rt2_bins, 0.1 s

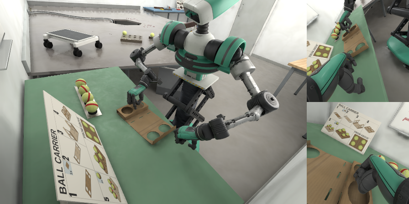R 504 -51 38, 33 24 -91, 95 -9 31, 0, tips 22 44 81, 19 41 122, 6 44 74, -10 40 66, -22 39 59. L 489 291 38, 0 -1 -100, -10 99 -1, 26, tips 16 -18 106, 16 -75 108, 7 -44 74, -10 -40 66, -21 -39 59. Base. Camera 954 477 613, -60 -52 -60, -71 70 10

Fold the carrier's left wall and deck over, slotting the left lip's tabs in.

0 128 128 128 128 128 128 255 128 128 128 128 128 128 128 128 128 128 128 128 128 128 128 125 133 126 130 128 132 186 128 128 128 128 128 128 128 128 128 128 128 128 128 128 128 128 128 128
